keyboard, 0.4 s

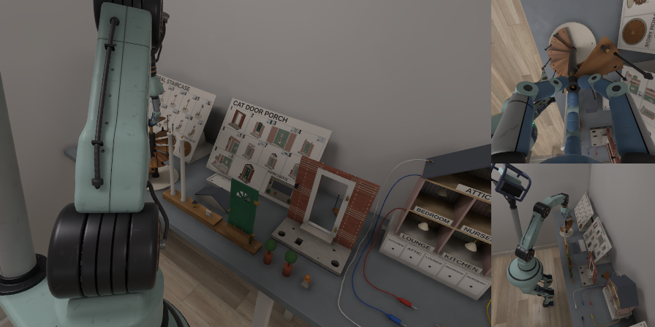R -280 381 845, 0 100 1, 96 0 27, 15, tips 0 -16 146, 14 8 146, -13 7 146. Base. Camera 1418, 5 52 85, 100 -10 0

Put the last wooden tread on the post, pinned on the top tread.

> f12 x15
